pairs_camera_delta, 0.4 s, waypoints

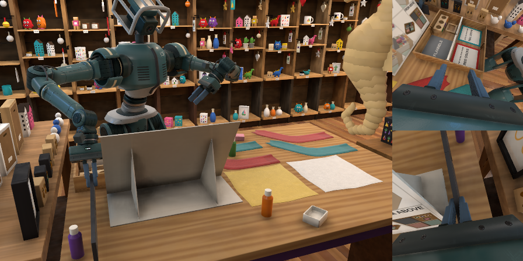R -326 165 982, 17 97 -18, -95 11 -29, 9. L -10 -133 1353, -69 72 -5, -38 -30 87, 50. Base. Camera 560, -1 -94 -33

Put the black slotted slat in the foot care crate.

R: position x=-21 y=-152 z=-23 grip=-9 | L: position x=+0 y=+0 z=+0 | base forward=+0 left=+0 turn_left=+0.0
